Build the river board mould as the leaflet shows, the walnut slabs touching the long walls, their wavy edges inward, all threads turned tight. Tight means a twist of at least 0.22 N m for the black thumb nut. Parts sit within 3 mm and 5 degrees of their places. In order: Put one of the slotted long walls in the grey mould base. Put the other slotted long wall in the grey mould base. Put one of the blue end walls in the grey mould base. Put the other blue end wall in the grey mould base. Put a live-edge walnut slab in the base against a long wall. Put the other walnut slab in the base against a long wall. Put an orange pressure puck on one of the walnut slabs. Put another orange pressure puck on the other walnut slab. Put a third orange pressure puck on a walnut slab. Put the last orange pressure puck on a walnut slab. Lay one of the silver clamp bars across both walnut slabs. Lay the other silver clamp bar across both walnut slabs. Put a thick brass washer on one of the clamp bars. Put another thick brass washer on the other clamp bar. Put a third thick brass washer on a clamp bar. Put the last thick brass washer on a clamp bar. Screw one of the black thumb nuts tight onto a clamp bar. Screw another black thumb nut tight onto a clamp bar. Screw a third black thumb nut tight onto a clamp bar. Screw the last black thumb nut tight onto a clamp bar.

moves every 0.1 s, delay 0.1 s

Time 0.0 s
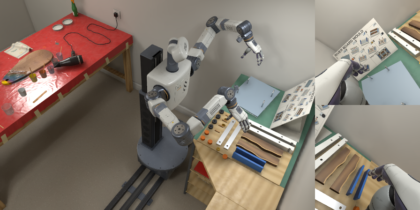C548 R613804497500600500581500442096t515488623i521606624m504606625r487607622l472604602e530782462 L652780610500600500419500558096t515512623i521394624m504394625r487393622l472396602e602766693

hold
R500498500 L500498500
R500493500e500493500 L500493500e500493500
R500486500e500486500 L500486500e500486500
R500480500e500480500 L500480500e500480500
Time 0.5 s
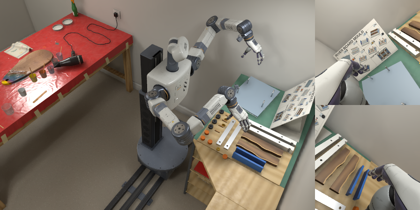C548 R613802497500600500581500442096t515488623i521606624m504606625r487607622l472604602e530781462 L652777610500600500419500558096t515512623i521394624m504394625r487393622l472396602e602765693

R500475500e500477501 L500475500e499476499
R500474500e501476501 L500474500e499476499
R500477500e500478500 L500477500e499478500
R500479500e500479500 L500479500e500479500
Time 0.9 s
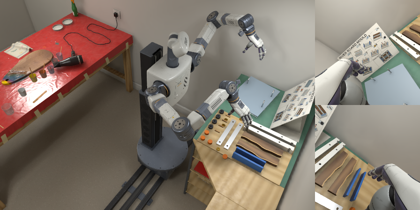C548 R613792497500600500581500442096t515488623i521606624m504606625r487607622l472604602e531772462 L652767610500600500419500558096t515512623i521394624m504394625r487393622l472396602e601756693

R500480500e500480500 L500480500e500479500
R500479500e500479500 L500479500e500479500
R500480500e500480500 L500480500e500480501
R500479500e500479500 L500479500e500479500
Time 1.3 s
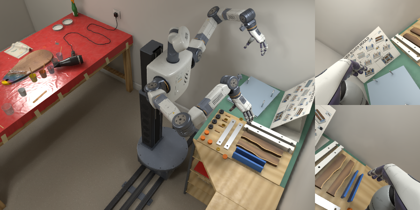C548 R613783497500600500581500442096t515488623i521606624m504606625r487607622l472604602e531763462 L652759610500600500419500558096t515512623i521394624m504394625r487393622l472396602e601747693

R500480500e500479500 L500480500e500479500
R500480500e500479500 L500480500e500479500
R500480500e500480500 L500480500e500480500
R500480500e500481500 L500480500e500481500
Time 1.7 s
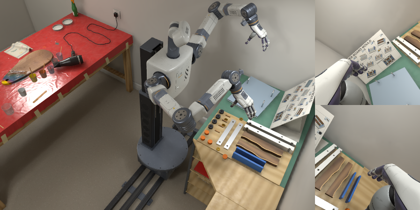C548 R613775497500600500581500442096t515488623i521606624m504606625r487607622l472604602e531755462 L652750610500600500419500558096t515512623i521394624m504394625r487393622l472396602e601738693

R500482500e500482500 L500482500e501482501
R500488500e499484499 L500488500e502486502
R500495500 L500495500
hold
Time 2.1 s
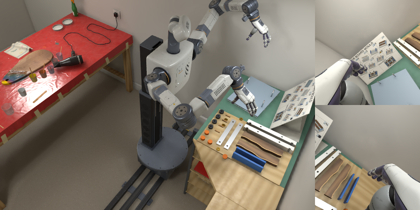C548 R613769497500600500581500442096t515488623i521606624m504606625r487607622l472604602e531747462 L652744610500600500419500558096t515512623i521394624m504394625r487393622l472396602e601731693

hold
hold
hold
B500500499
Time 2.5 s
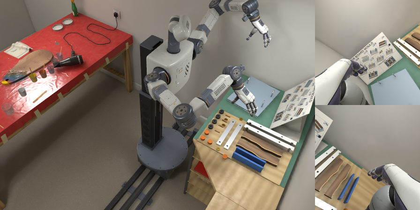C548 R613769497500600500581500442096t515488623i521606624m504606625r487607622l472604602e530747462 L652744610500600500419500558096t515512623i521394624m504394625r487393622l472396602e602731693

B500501491
B500503477
B500504460
B500506445
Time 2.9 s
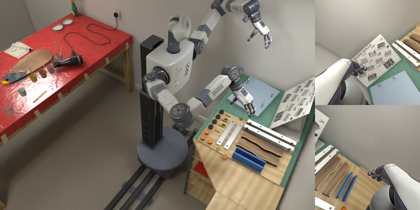C548 R609769494500600500579500438096t515488623i521606624m504606625r487607622l472604602e527747462 L653744605500600500421500562096t515512623i521394624m504394625r487393622l472396602e605731691

B499507435
B499508430
B499507431
B499507433
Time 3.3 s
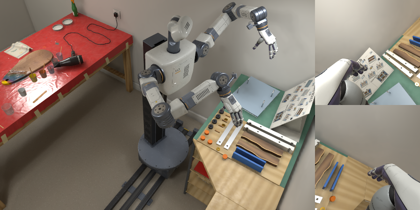C548 R590769479500600500566500425096t515488623i521606624m504606625r487607622l472604602e505747464 L654744580500600500434500575096t515512623i521394624m504394625r487393622l472396602e622731675

B498506444
B498504456
B499503472
B500501488
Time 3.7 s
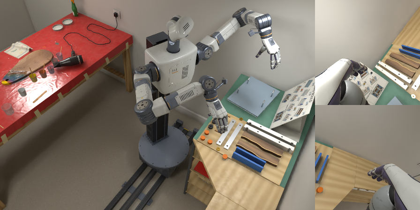C548 R573769471500600500553500416096t515488623i521606624m504606625r487607622l472604602e485747469 L651744561500600500447500585096t515512623i521394624m504394625r487393622l472396602e635731658

hold
hold
hold
hold
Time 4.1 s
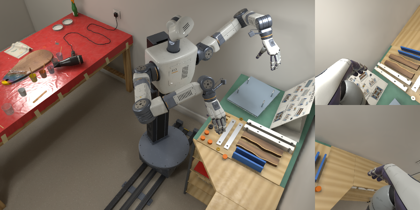C548 R572769471500600500553500415096t515488623i521606624m504606625r487607622l472604602e482747470 L651744560500600500447500585096t515512623i521394624m504394625r487393622l472396602e637731656

hold
hold
Li501500500r500511501l500502501
Li502500500m501500500r500542494l502524507
Li502500500m502500500r502563467l506554496
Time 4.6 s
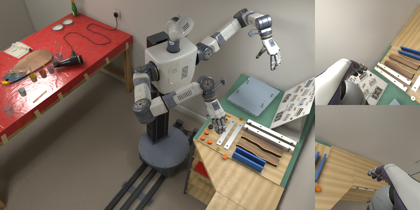C548 R572769471500600500553500415096t515488623i521606624m504606625r487607622l472604602e482747470 L651744560500600500447500585096t515512623i521394624m504394625r487396622l472396603e637731656

Lr503550448l507560468
Ll505537455
Ll501510466
Ll500500486
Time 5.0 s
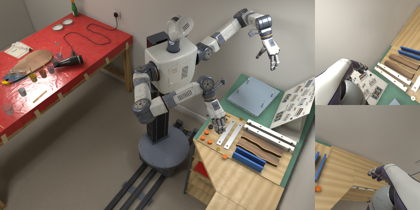C548 R572769471500600500553500415096t515488623i521606624m504606625r487607622l472604602e482747470 L651744560500600500447500585096t515512623i523394624m506394625r490461574l479462576e637731656

Lr500499495l500499494
hold
L503501501r500500498
L507503503500501502500r500500499
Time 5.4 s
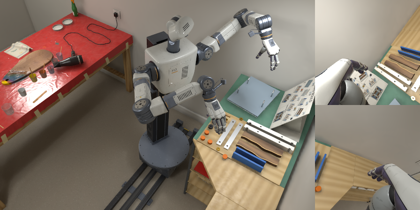C548 R572769471500600500553500415096t515488623i521606624m504606625r487607622l472604602e482747470 L651744560500600500447500585096t515512623i523394624m506394625r490460567l479461560e637731656

L512506505499501503500e502510504
L517508507498502504500e502512505
L521511508498503504500e503516506
L524515509498504505500e506521504
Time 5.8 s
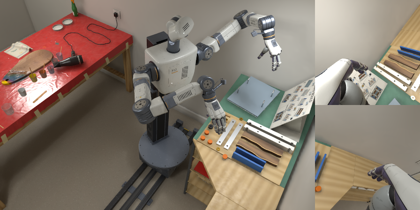C548 R572769471500600500553500415096t515488623i521606624m504606625r487607622l472604602e482747470 L655746562496600499449499586096t515512623i523394624m506394625r490460566l479461560e638734657

L527520508498505505500e507524503
L529524507497506506500e507525502
L530529506497507507500e508528500
L529534503497509507500e510532496
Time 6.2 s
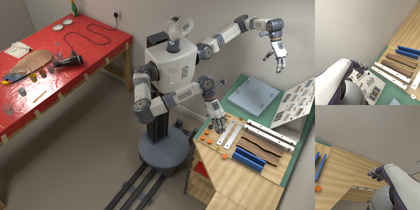C548 R572769471500600500553500415096t515488623i521606624m504606625r487607622l472604602e482747470 L666754565488599496455499589096t515512623i523394624m506394625r490460566l479461560e640744659

L527539499496510506500e510533494
L525544494496512505500e511532490
L522547488496513504500e512532485
L518550483496514504500e512532481
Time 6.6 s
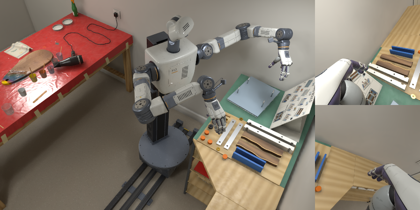C548 R572769471500600500553500415096t515488623i521606624m504606625r487607622l472604602e482747470 L677769565478597492469500595096t515512623i523394624m506394625r490460566l479461560e645757656

L514551477496516503500e513531476
L509551472496517501500e513526471
L505548467496518499500e512521468
L501546466497518498500e511516466
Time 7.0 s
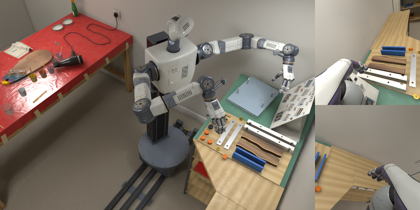C548 R572769471500600500553500415096t515488623i521606624m504606625r487607622l472604602e482747470 L683790556472596492491505599096t515512623i523394624m506394625r490460566l479461560e650770646

L499541465498517496500e510511465
L497538464498517495500e509508463
L496533465498517493500e507504465
L495528467498517492500e506501465
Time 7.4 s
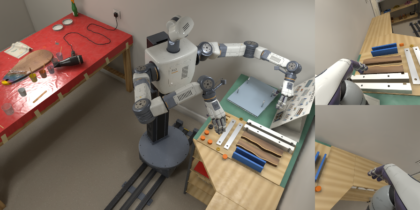C548 R572769471500600500553500415096t515488623i521606624m504606625r487607622l472604602e482747470 L683808541475597496517509598096t515512623i523394624m506394625r490460566l479461560e654775631

L496523470499516492500e504499467
L497518473499514492500e503495470
L498514476499513491500e502495473
L499511479499512491500e501494476
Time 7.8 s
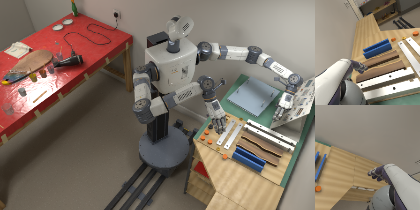C548 R572769471500600500553500415096t515488623i521606624m504606625r487607622l472604602e482747470 L682818529485599499540507592096t515512623i523394624m506394625r490460566l479461560e656775617

L500508483500510492500e501494478
L501505486500508494500e500493482
L501503489500507495500e500492485
L502502493500505496500
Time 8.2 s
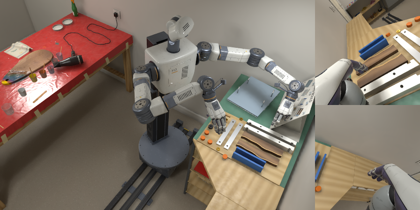C548 R572769471500600500553500415096t515488623i521606624m504606625r487607622l472604602e482747470 L682822521496600500554502584096t515512623i523394624m506394625r490460566l479461560e657773607

L501501496500503497500
hold
hold
hold
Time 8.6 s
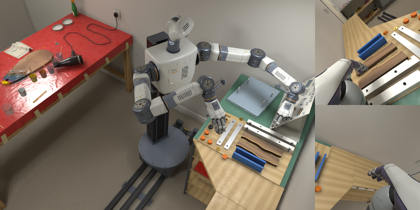C548 R572769471500600500553500415096t515488623i521606624m504606625r487607622l472604602e482747470 L683822519500600500558500581096t515512623i523394624m506394625r490460566l479461560e656771605

L498505496t500490501i500514501m500511500
L495512492t500488501i500515501m500512500
L490522486t500486501i501512500m500512500
L487528482500499500500t500488500i501511500m500512500
L486533480t500488500i500512500m500512500
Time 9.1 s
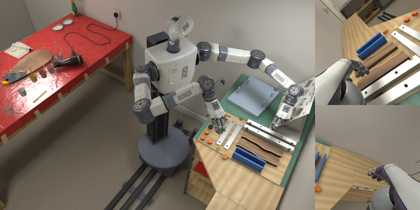C548 R572769471500600500553500415096t515488623i521606624m504606625r487607622l472604602e482747470 L681827516500600500558500581077t515500624i523409625m506406625r490460566l479461560e656773602

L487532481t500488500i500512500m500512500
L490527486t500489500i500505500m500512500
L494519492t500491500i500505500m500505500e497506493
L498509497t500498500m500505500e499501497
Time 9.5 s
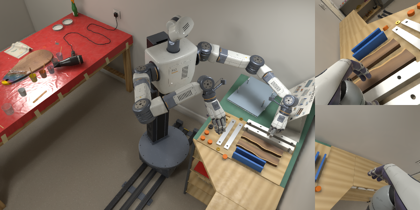C548 R572769471500600500553500415096t515488623i521606624m504606625r487607622l472604602e482747470 L675840508500600500557500582048t515485625i524423625m506421625r490460566l479461560e654779596

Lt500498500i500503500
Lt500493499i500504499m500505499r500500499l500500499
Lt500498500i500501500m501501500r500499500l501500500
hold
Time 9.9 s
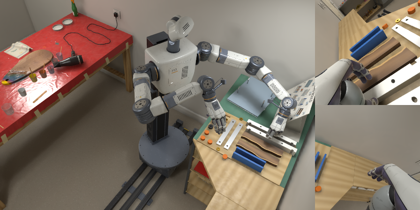C548 R572769471500600500553500415096t515488623i521606624m504606625r487607622l472604602e482747470 L675842508500600500557500582038t515480624i524427625m506427625r490460566l479461560e654780595

L501500499
L506501495m500499500
L511501491t500501500
L513501488
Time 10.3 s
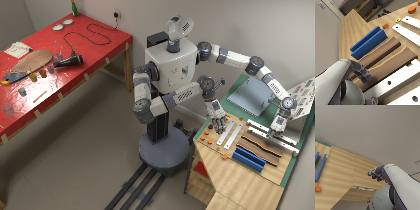C548 R572769471500600500553500415096t515488623i521606624m504606625r487607622l472604602e482747470 L676842507500600500557500582038t515480624i524427625m507426625r490459566l479461560e654780594

L513500489
L508500493
hold
L501499500
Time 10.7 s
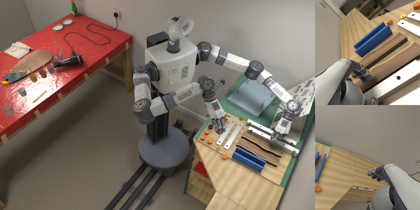C548 R572769470500600500553500415096t515488623i521606624m504606625r487607622l472604602e482747470 L681843503500600500557500582039t515480624i524427625m507426625r490459566l479461560e651781585

hold
hold
L499510499
L499520499
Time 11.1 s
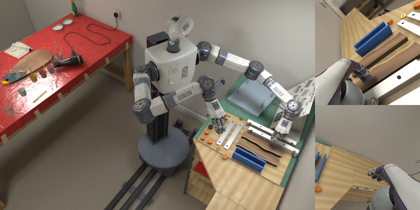C548 R572769471500600500553500415096t515488623i521606624m504606625r487607622l472604602e482747470 L681842503500600500557500582039t515480624i524427625m507426625r490459566l479461560e651780585

L499526500
L500523500
L500514500
L500505500
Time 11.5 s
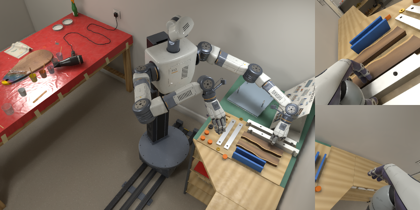C548 R572769471500600500553500415096t515488623i521606624m504606625r487607622l472604602e482747470 L681851503500600500557500582039t515480624i524427625m507426625r490459566l479461560e649785582

hold
hold
Lt500495500i500505500m500505500
hold
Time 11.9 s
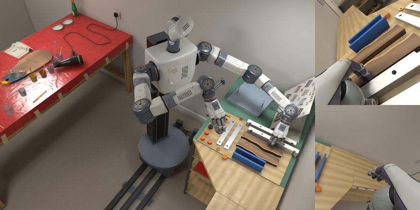C548 R572769471500600500553500415096t515488623i521606624m504606625r487607622l472604602e482747470 L681852503500600500557500582039t515480624i524427625m507426625r490459566l479461560e649786582

Lt500495500i500505500m500505500
L500500500t500501500i500505500m500505500
Lt500501500i500505500m500505500
Li500506500m500505500
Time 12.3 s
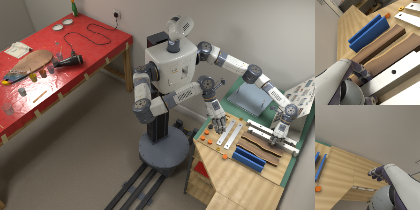C548 R572769471500600500553500415096t515488623i521606624m504606625r487607622l472604602e482747470 L681852503500600500557500582029t515477625i524433626m507432625r490459566l479461560e649786582

Lt500499500i500501500m500501500
Lt501485497i499506498m499505498r500500499l500500499
Lt502472492i498511496m499510495r500500497l500500497
Lt503465487i497516494m499515493
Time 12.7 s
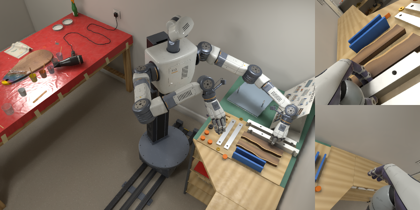C548 R572769471500600500553500415096t515488623i521606624m504606625r487607622l472604602e482747470 L681852503500600500557500582027t515477625i524436626m506435625r490459566l479461560e649786582

L500495500r500500497l501500497
L500486500i498518494m499516493r500500497l501500497
L499470501e508483514
L497454504r500500497l500500498e512475520
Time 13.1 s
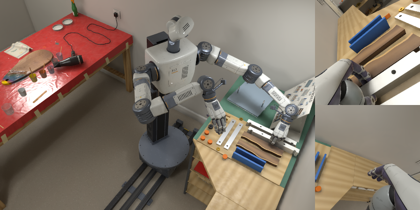C548 R572769470500600500553500415096t515488623i521606624m504606625r487607622l472604602e482747470 L681851503500600500557500582024t515475624i523436625m506436625r490460562l479461556e649785583

L494443509499499500500e514472530
L489439516499498500500t504467487i497518493r499500497l500500498e515473536
L483444525500497500500e512474548
L476452535500496500500
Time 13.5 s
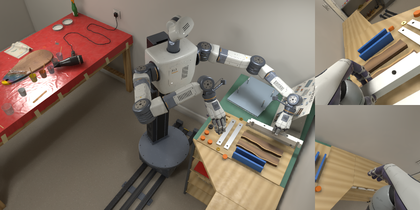C548 R572769471500600500553500415096t515488623i521606624m504606625r487607622l472604602e482747470 L678830506500600499556500583024t515475624i524436626m505436625r490460559l479461553e655774594

L470467545500495501500r500499499l500499499
L467482550500494501500
L464494553500494501500
L463502555500494501500r500499499l500499499
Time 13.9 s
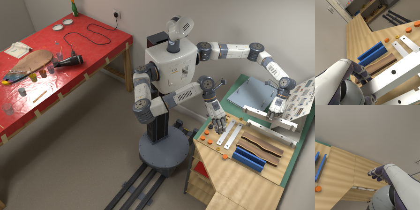C548 R572769471500600500553500415096t515488623i521606624m504606625r487607622l472604602e482747470 L667816523501600499550500586024t515475624i523436626m505436625r490459557l479460552e657768620

L464505555500493501500
L466506556501491501500
L470506557501490501500t503467487r500499499l500499500
L474506560500487500500
